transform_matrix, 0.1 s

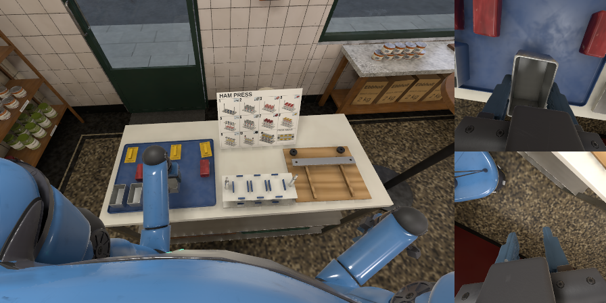R 317 -444 982, 0 0 -100, 87 -49 0, 40. L 398 312 989, 10 3 -99, 26 -97 -1, 55. Base. Camera 99 13 1744, 54 10 -84, 19 -98 0
right matrix: 0.489 0.872 0.001 0.317 0.872 -0.489 -0.002 -0.444 -0.002 0.002 -1.000 0.982; gripper: 0.040
left matrix: 0.960 0.261 0.100 0.398 0.259 -0.965 0.034 0.312 0.105 -0.007 -0.994 0.989; gripper: 0.055
base: 0.000 0.000 0.000

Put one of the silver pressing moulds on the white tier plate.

right matrix: 0.489 0.872 0.001 0.317 0.872 -0.489 -0.002 -0.444 -0.001 0.002 -1.000 0.982
left matrix: 0.959 0.261 0.110 0.422 0.260 -0.965 0.027 0.264 0.113 0.002 -0.994 1.002; gripper: 0.045
